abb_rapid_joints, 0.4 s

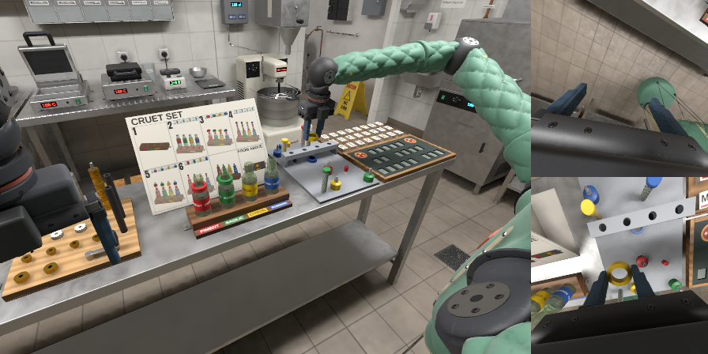R joints 118 38 -103 111 -74 85 -97, 703 -87 1016, 10 -2 -100, -22 -98 0, 41. L joints 36 121 -20 115 121 -97 12, 440 647 1143, 0 0 -100, 0 -100 0, 110. Torso joints 494. Base. Camera 142 589 1402, 65 -54 -54, -64 -77 0
T_ROB_R: MoveAbsJ [117.8,37.5,-103.4,110.9,-74.1,85.4,-97.0], vmax, fine, tool0;
T_ROB_R: g_MoveTo 40.7;
T_ROB_L: MoveAbsJ [36.0,120.5,-19.6,114.7,120.6,-96.7,12.0], vmax, fine, tool0;
T_ROB_L: g_MoveTo 110.0;
Set_torso [493.9];
Set_base [0.0,0.0,0.0];

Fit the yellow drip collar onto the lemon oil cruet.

T_ROB_R: MoveAbsJ [119.5,27.4,-101.4,107.6,-74.0,84.9,-90.6], vmax, fine, tool0;
T_ROB_R: g_MoveTo 1.2;
T_ROB_L: MoveAbsJ [36.0,120.6,-19.5,114.7,120.7,-96.7,12.0], vmax, fine, tool0;
Set_base [0.0,0.2,0.0];
